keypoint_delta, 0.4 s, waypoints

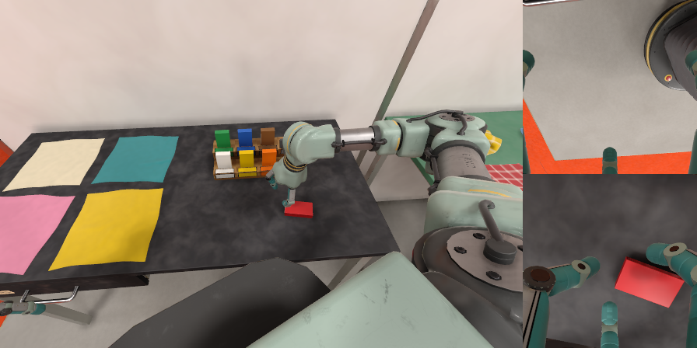R 65 562 432, -13 97 21, 94 19 -28, 59, tips 0 -20 147, 41 23 147, -41 23 147. L -501 498 52, 0 100 0, 88 0 48, 142, tips 0 82 147, 71 -41 147, -71 -41 147. Base. Head -28 49. Camera 1450, 0 75 66, 100 0 0

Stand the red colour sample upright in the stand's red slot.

R499550504536526436553487461t500499500i500500500m500500500 L500500500 B500500500
